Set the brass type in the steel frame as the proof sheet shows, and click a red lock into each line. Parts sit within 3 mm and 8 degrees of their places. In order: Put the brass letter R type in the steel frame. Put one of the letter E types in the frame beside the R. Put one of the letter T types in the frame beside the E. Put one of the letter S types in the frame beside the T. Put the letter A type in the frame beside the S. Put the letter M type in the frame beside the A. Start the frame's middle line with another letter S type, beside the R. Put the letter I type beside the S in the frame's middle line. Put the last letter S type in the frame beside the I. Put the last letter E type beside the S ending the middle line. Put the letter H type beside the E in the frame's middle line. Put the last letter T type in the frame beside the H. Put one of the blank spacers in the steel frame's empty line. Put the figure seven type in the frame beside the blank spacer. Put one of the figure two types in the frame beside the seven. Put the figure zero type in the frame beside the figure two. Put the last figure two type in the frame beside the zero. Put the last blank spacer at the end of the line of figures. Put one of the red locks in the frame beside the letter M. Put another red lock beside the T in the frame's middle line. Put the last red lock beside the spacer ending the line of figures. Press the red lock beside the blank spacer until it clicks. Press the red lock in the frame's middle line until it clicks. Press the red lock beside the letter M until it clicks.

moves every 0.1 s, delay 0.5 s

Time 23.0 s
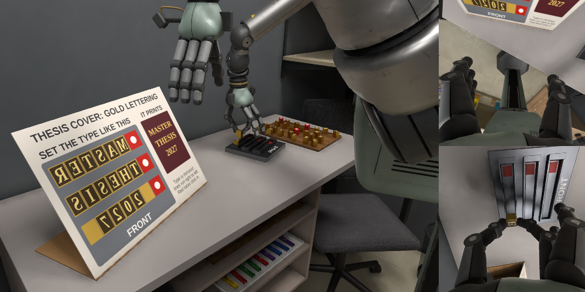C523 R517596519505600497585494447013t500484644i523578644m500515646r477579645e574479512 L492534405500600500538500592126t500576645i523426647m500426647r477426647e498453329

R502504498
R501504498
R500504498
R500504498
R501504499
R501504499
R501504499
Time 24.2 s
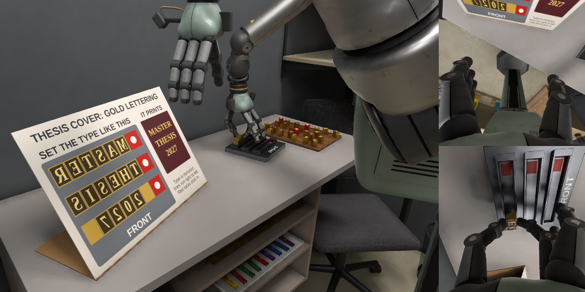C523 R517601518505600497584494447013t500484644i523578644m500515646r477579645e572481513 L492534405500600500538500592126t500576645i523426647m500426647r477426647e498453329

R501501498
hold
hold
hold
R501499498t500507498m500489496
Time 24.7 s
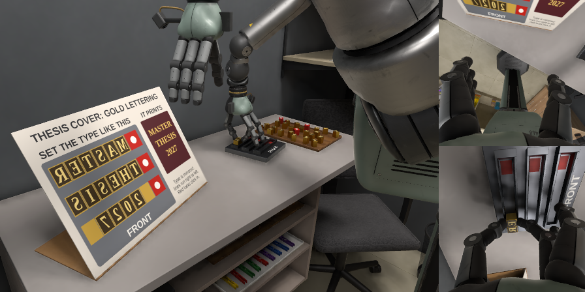C523 R516604518505600497585494447013t500484644i523578644m500515646r477579645e571482514 L492534405500600500538500592126t500576645i523426647m500426647r477426647e498453329

Rt500501500m500499500
Rt500499500m500501500
hold
Rt500499500m500501500
Ri500502499m500501500r500502499
Rt500498500i500503499m500503500r500503499
Rm500502500
Rt500498499
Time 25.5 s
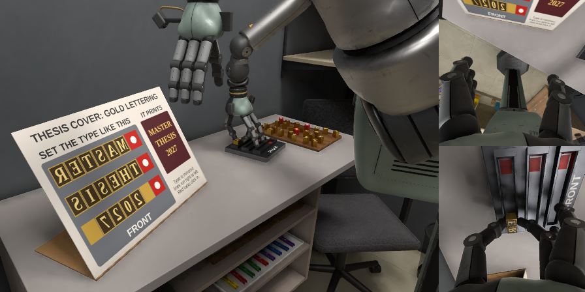C523 R516604518505600497584494447017t500482645i523578644m500516646r477579645e571483514 L492534405500600500538500592126t500576645i523426647m500426647r477426647e498453329

hold
R500496499t500499500i500510495m500501500r500509494
R500490499i500515491r500514491
R503485500i500515490m500501500r500514490
R508485501500501500500i500512491m500501500r500511492
R519487505500504500500i500508494r500508493
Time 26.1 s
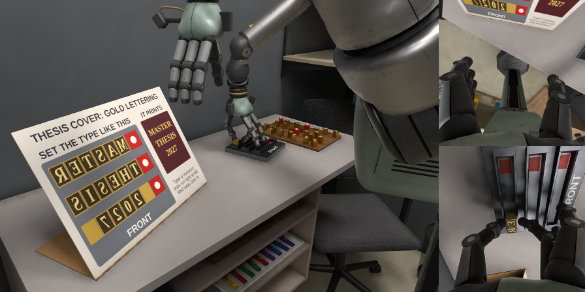C523 R517604518505600497584494447022t500479644i523581643m500519646r477582644e571483514 L492534405500600500538500592126t500576645i523426647m500426647r477426647e498453329

R535491512500507500500i500505496
R548495516500508500500i500503498
R557497518500510500500
R560498519500511500500r500502498
R560498518500511500500
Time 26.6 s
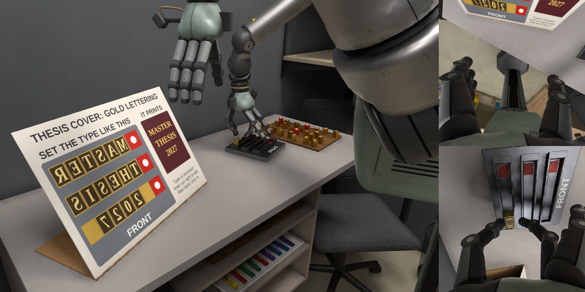C523 R520598519505600497583494445024t500478645i523600632m500520646r477600632e577479514 L492534405500600500538500592126t500576645i523426647m500426647r477426647e498453329

R559499518501510499500
R559499518501510499500r500502498e542496489
R560498519501511499500e534487484
R561497520501511499500r500503497e528484482
R560499519500511499500e523484482
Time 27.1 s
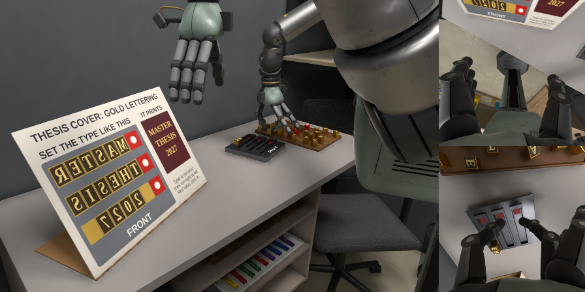C523 R550597529503600495571494430024t500478645i523603629m500520646r477597634e608483518 L492534405500600500538500592126t500576645i523426647m500426647r477426647e498453329

R561501520500511499500r500505496e519489484
R559503519501511499500
R556506518501510499500
R550508515500509499500r500504496
R538509511500507500500r500504496
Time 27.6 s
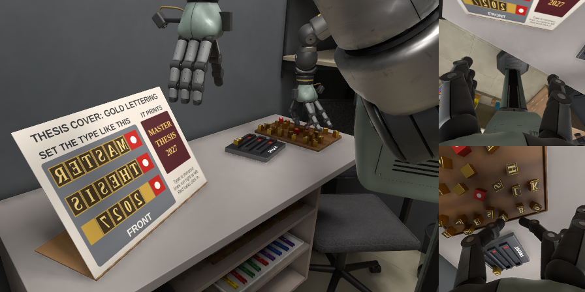C523 R581597539502600494556494417024t500478645i523603629m500520646r477595636e627477509 L492534405500600500538500592126t500576645i523426647m500426647r477426647e498453329

R525508507501504500500
R513505503501502499500
R504501500
hold
hold
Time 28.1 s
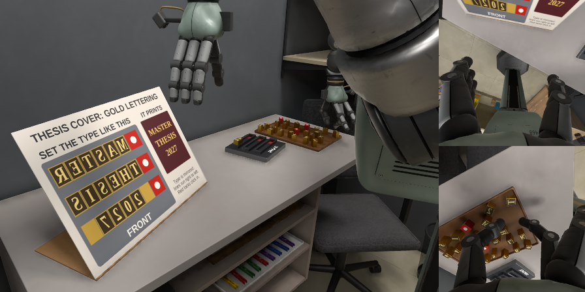C523 R609601548502600494541494409024t500478645i523603629m500520646r477599633e635476504 L492534405500600500538500592126t500576645i523426647m500426647r477426647e498454329

R501499499
hold
hold
hold
R500502499
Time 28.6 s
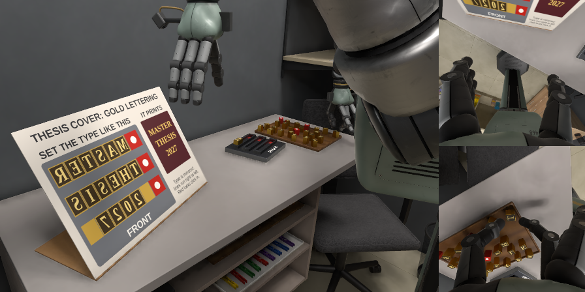C523 R612603549502600494539494408024t500478645i523603629m500520646r477599633e635477504 L492534405500600500538500592126t500576645i523426647m500426647r477426647e498454329

R500505499
R500509499
R500510499
R501508499500501500500
R501504499
R500502499
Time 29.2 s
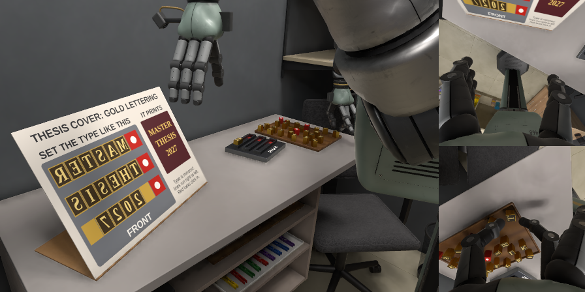C523 R612604550502600495539494408024t500478645i523603629m500520646r477599633e635477505 L492534405500600500538500592126t500576645i523426647m500426647r477426647e498454329

hold
hold
hold
Rt500503500m500497500
Rt500504500m500495500
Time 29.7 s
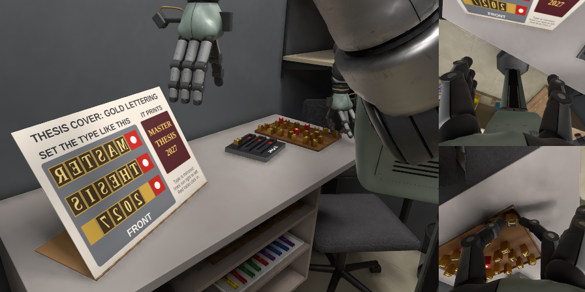C523 R612608550502600494538494408024t500478645i523603629m500520646r477599633e635480507 L492534405500600500538500592126t500576645i523426647m500426647r477426647e498454329

Rt500504500
Rt500504500m500495500
Rt500499500m500499500
Rt500505498i500498501m500491497r500503498
R501499498t500510496i500495504m500483493r500499500
Rt500515494i500494505m500478490r500496503
R501494499i500494505r500494505
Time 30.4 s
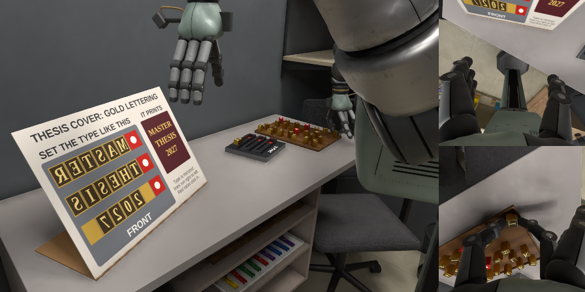C523 R612608550502600494538494408017t500482645i523603629m500516647r477599633e635480507 L492534405500600500538500592126t500576645i523426647m500426647r477426647e498454329

R500486499t500515494i500494505r500494505
R497478498500499501500i500493505r500493505
R494473496i500493504r500494504
R483474493500497500500i500493504r500495503
R467479489500493500500i500493504m500479490r500495503
R454486485500491500500i500493504r500495503
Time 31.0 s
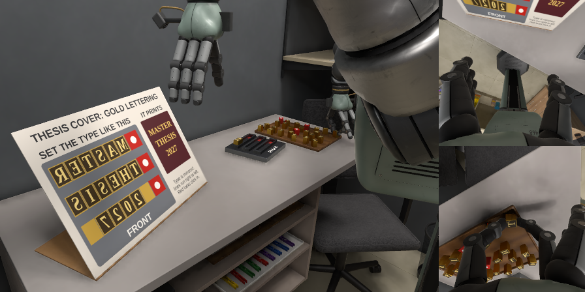C523 R612607550502600494538494408014t500483644i523596635m500514646r477596635e635479506 L492534405500600500538500592126t500576645i523426647m500426647r477426647e498454329

R446492483500490500500i500493504r500495503
R443496481500489500500i500493503r500496502
R444498481500489500500
R445499481500490500500
R445499481499490501500r500497501
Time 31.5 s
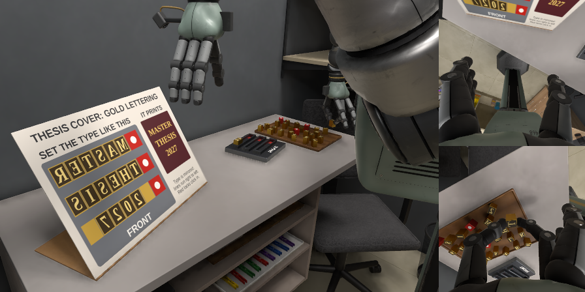C523 R602595546502600495545494411013t500483644i523586641m500514646r477587641e632472503 L492534405500600500538500592126t500576645i523426647m500426647r477426647e498454329

R443499481499489501500
R443499481500489501500e458508514
R443499482500489501500r500497501e451501509
R442498482500489501500
R443500481500489501500
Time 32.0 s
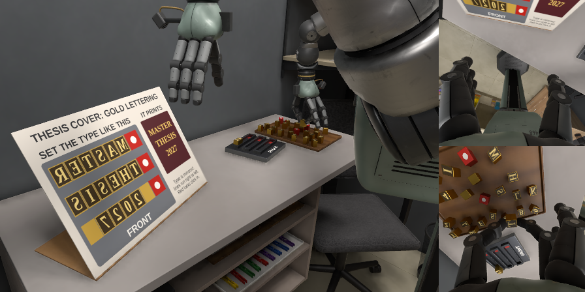C523 R571594537504600495562494422013t500483644i523578645m500514646r477582643e620478512 L492534405500600500538500592126t500576645i523426647m500426647r477426647e498454329

R447502481500490501500
R454503484500491501500
R463503487500493501500
R477502491500495501500
R489500495
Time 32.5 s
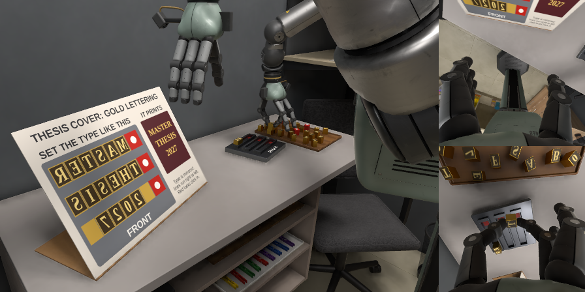C523 R540594528505600496577493436013t500483644i523578645m500514646r477578645e593479516 L492534405500600500538500592126t500576645i523426647m500426647r477426647e498453329

R497499498
R500499499500500501500
hold
hold
hold
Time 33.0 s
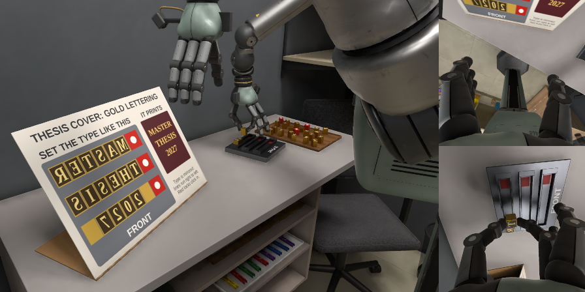C523 R520596522506600497585493447013t500483644i523578645m500514646r477577645e576479513 L492534405500600500538500592126t500576645i523426647m500426647r477426647e498453329

hold
hold
hold
R501501498501500500500
R500503498501500499500
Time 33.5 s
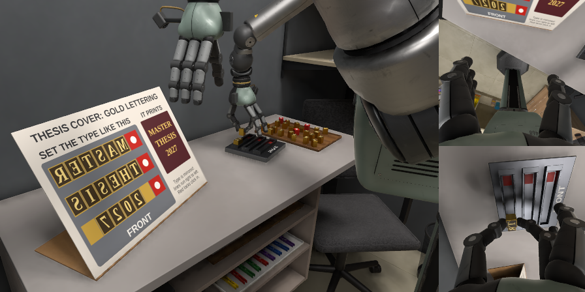C523 R519596522505600497585494447013t500483644i523578645m500514646r477577645e576479513 L492534405500600500538500592126t500576645i523426647m500426647r477426647e498453329

R500504498501500499500
R500504498
R500504498
R501504499
R501504499
R501504499
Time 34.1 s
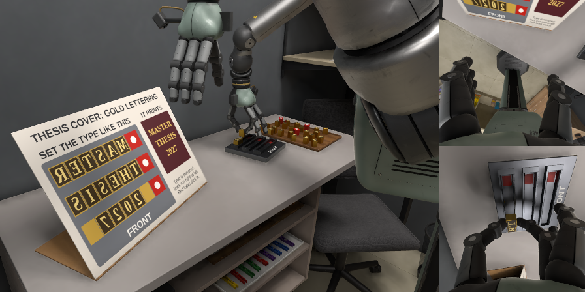C523 R519598522506600498584494447013t500483644i523578645m500514646r477577645e575479513 L492534405500600500538500592126t500576645i523426647m500426647r477426647e498453329

R500504498
R500504498
R500504498
R500504498
R500503498
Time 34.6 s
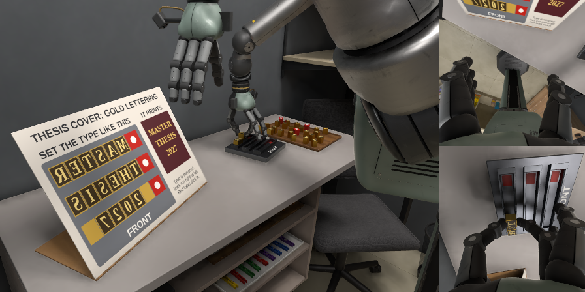C523 R519601522506600498585494447013t500483644i523578645m500514646r477577645e574481514 L492534405500600500538500592126t500576645i523426647m500426647r477426647e498453329

R500502498
hold
hold
R501499499t500513495m500481492
Rt500506498m500491497
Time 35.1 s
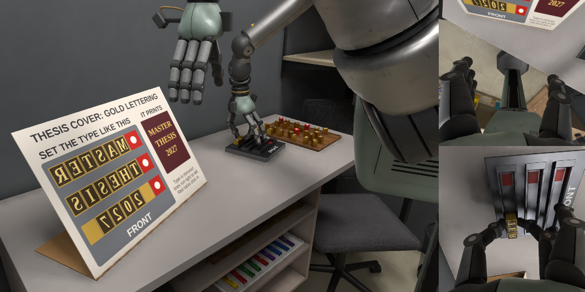C523 R519604521506600498585494447013t500483644i523578645m500514646r477577645e572482514 L492534405500600500538500592126t500576645i523426647m500426647r477426647e498453329

Rt500499500m500500501
Rm500501500
Rt500499500
Rt500499500m500500499
Rt500498500i500502499m500502499r500502499
Rt500498500
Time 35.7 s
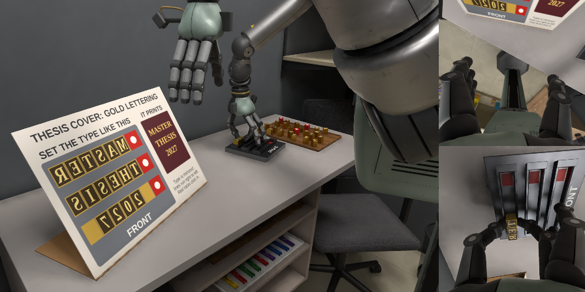C523 R519604521506600498585494447014t500483644i523578645m500515647r477577645e572483514 L492534405500600500538500592126t500576645i523426647m500426647r477426647e498453329

Rm500502500
Ri500509495m500502500r500509495
Ri500516491r500513493
R500494498r500518489
R500488498i500514491r500514491
R503485500500499500500i500509494r500511492
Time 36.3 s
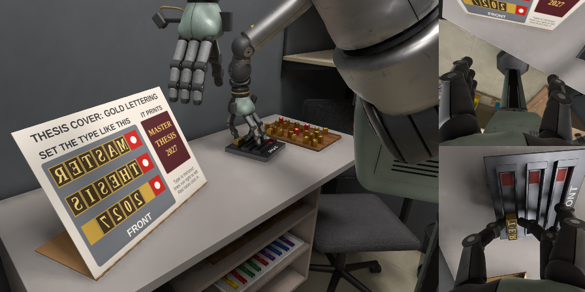C523 R519604521506600498585494447021t500479645i523579644m500518646r477579644e572483514 L492534405500600500538500592126t500576645i523426647m500426647r477426647e498453329

R507486502500497500500i500507494
R516489507500492500500r500504497
R527492513500485500500i500502498
R535495517500481500500i500502498r500501499
R540497520500478500500
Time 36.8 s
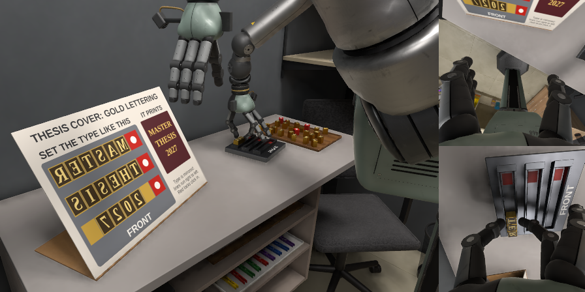C523 R519600522506600498585494447022t500479645i523599632m500519646r477598633e574481514 L492534405500600500538500592126t500576645i523426647m500426647r477426647e498453329

R541498520500477500500
R541498520500477499500r500502498
R542499521500477499500i500503498
R541501521500477500500
R541504520500478500500i500504496
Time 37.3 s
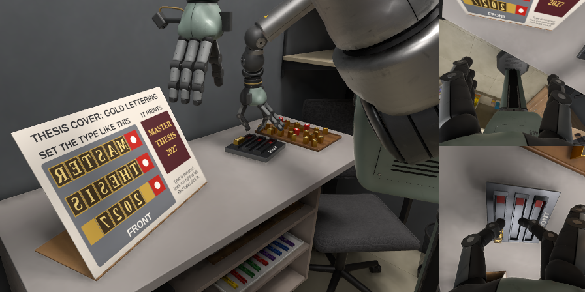C523 R534597529506600499596494473022t500479645i523598633m500519646r477601630e587477514 L492534405500600500538500592126t500576645i523426647m500426647r477426647e498453329

R539506519500479499500i500503497
R533508516500482499500
R525508512500486500500
R516506507501491500500
R508503502501496500500
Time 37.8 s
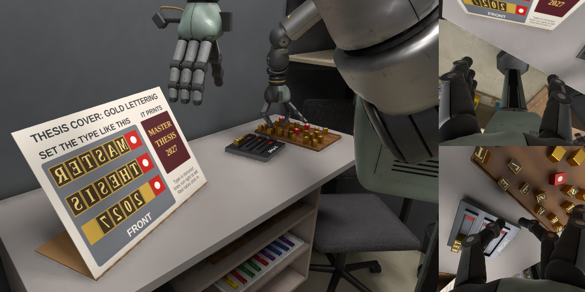C523 R556598541505600501599495516022t500479645i523600631m500519646r477601631e602475514 L492534405500600500538500592126t500576645i523426647m500426647r477426647e498453329

R503501500
hold
hold
hold
hold
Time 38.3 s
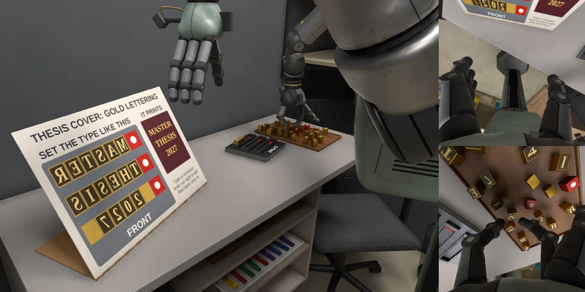C523 R568602547505600502593494537022t500479645i523602629m500519646r477601631e606475513 L492534405500600500538500592126t500576645i523426647m500426647r477426647e498453329

R500501498500499500500
R500505498
R501508499500499500500
R501509499
R501508499
R501505499
hold
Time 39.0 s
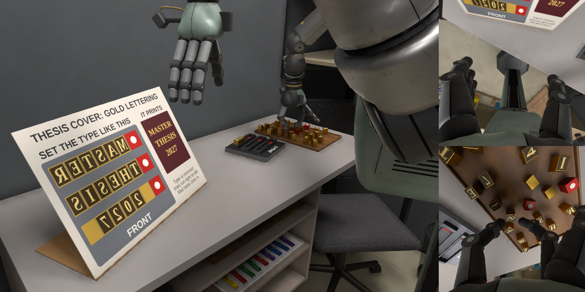C523 R568603547505600503592494538022t500479645i523602629m500519646r477601631e606476514 L492534405500600500538500592126t500576645i523426647m500426647r477426647e498453329

hold
hold
Rt500503500m500498500r500502498
R500499499t500505500m500496500
hold
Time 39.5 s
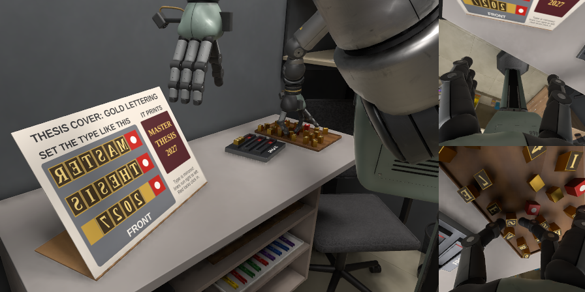C523 R568608547505600502592494539022t500479645i523602629m500519646r477601631e605478516 L492534405500600500538500592126t500576645i523426647m500426647r477426647e498453329

Rt500504500m500496500
Rt500502499m500497499
Rt500507497i500496503m500488495r500500499
Rt500512495i500494505m500481492r500497503
Rt500514494i500494505m500479490r500494505
R501494498t500514494i500494505m500479491r500494505
R501486498i500494505r500494504
R498478498500501500500i500493505r500495503
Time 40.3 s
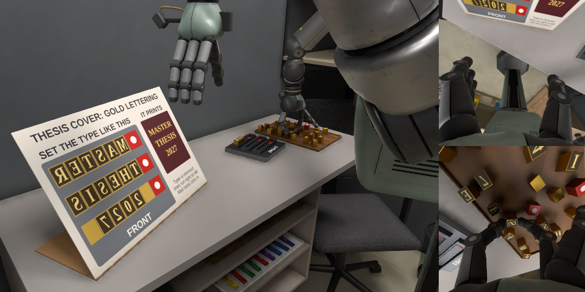C523 R568608547505600502592494539016t500483645i523602629m500517646r477600632e605479516 L492534405500600500538500592126t500576645i523426647m500426647r477426647e498453329

R494474496500503500500i500493504r500496503
R485475491500509500500i500493504r500494504
R473480485500517500500i500493504
R462485481500523500500i500493504r500498501
R456492478500526499500i500493504e473504504
